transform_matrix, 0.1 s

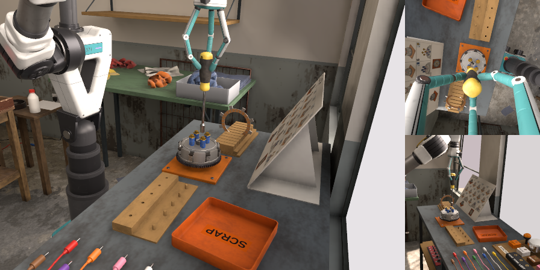R 502 -22 315, -2 -1 -100, -97 26 2, 26, tips 0 -20 199, 15 9 197, -17 11 199. Base. Camera 848 -803 482, -37 84 -40, 91 42 4
matrix: -0.258 -0.966 -0.025 0.502 -0.966 0.258 -0.008 -0.022 0.014 0.022 -1.000 0.315; gripper: 0.026; thumb: 0.000 -0.020 0.199; index: 0.015 0.009 0.197; middle: -0.017 0.011 0.199
base: 0.000 0.000 0.000

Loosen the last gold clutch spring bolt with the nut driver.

matrix: -0.777 -0.630 -0.026 0.497 -0.630 0.777 0.009 -0.017 0.014 0.023 -1.000 0.316; gripper: 0.011; thumb: -0.001 -0.001 0.193; index: 0.001 0.002 0.192; middle: 0.009 -0.010 0.186
